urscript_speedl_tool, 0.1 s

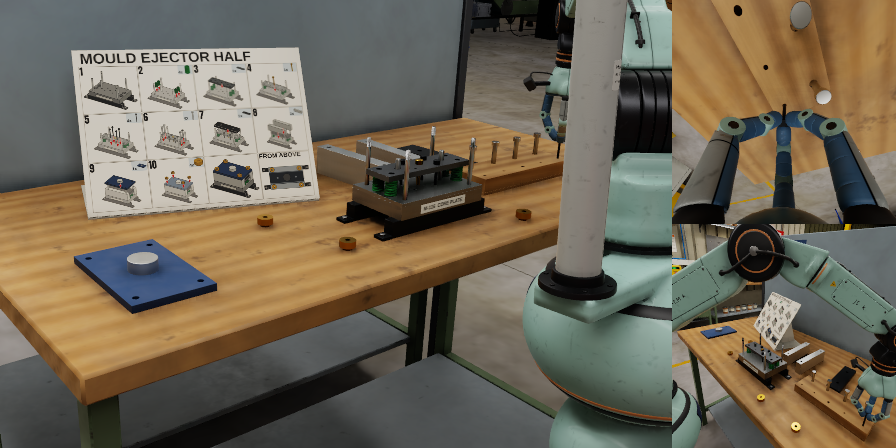R 501 396 1651, 1 100 0, 25 0 97, 5, tips 0 -11 145, 9 5 145, -9 5 145. Base. Camera 1380, 1 35 94, 100 -4 0

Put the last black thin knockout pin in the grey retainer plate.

speedl(in_tool([0.000, -0.005, -0.120, 0.00, 0.00, 0.00]), a=5)
rq_move(237)
set_thumb([0.000, -0.012, 0.009])
set_index([0.013, 0.005, 0.014])
set_middle([-0.013, 0.010, 0.014])
set_base([0.000, 0.000, 0.00])
